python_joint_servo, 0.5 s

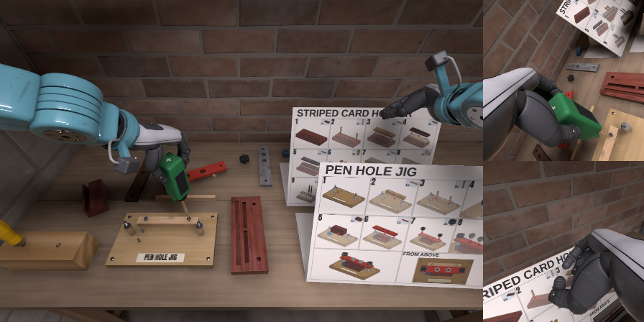R joints 51 63 -32 117 40 -75 106, 562 -331 1173, 54 45 -71, 64 -77 0, 7, tips 17 31 107, 18 63 108, 6 43 74. L joints -43 138 42 126 71 -34 60, 441 148 1102, 0 0 -100, -85 53 0, 35, tips 14 -20 124, 20 -70 125, 3 -71 125. Torso joints 383. Base. Head 0 45. Camera 126 0 1442, 71 0 -70, 0 -100 0
right.servo_j([0.882, 1.092, -0.565, 2.048, 0.692, -1.305, 1.842])
right.gripper.move(0.007)
right.move_thumb(0.017, 0.031, 0.107)
right.move_index(0.018, 0.063, 0.108)
right.move_middle(0.006, 0.043, 0.074)
left.servo_j([-0.755, 2.406, 0.731, 2.198, 1.236, -0.599, 1.045])
left.gripper.move(0.035)
left.move_thumb(0.014, -0.020, 0.124)
left.move_index(0.020, -0.070, 0.125)
left.move_middle(0.003, -0.071, 0.125)
torso.move(0.383)
base.move(0.000, 0.000, 0.000)
head.move(0.002, 0.781)

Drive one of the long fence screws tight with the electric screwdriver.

right.move_thumb(0.017, 0.030, 0.107)
right.move_middle(0.006, 0.044, 0.074)
left.servo_j([-0.778, 2.411, 0.732, 2.195, 1.200, -0.597, 1.071])
left.gripper.move(0.020)
left.move_thumb(0.018, -0.063, 0.106)
left.move_index(0.020, -0.042, 0.115)
left.move_middle(0.004, -0.056, 0.120)
